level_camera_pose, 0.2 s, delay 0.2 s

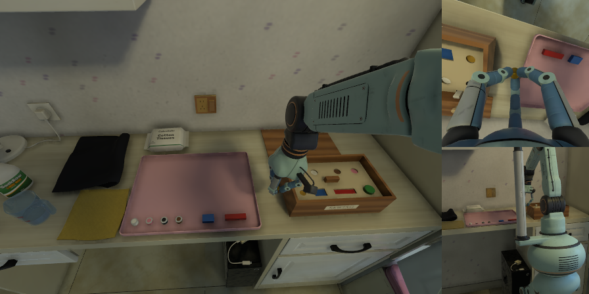R 162 497 323, -6 100 -3, -97 -5 22, 9, tips 0 -13 146, 10 6 146, -11 6 146. Base. Head -3 46. Camera 617, 0 72 70, 100 0 0
R540624331494600497403495522009t500500500i500500500m500500500 B500500500 E500500

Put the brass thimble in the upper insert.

R562625335493600496401494515000t500509496i489493494m511493494
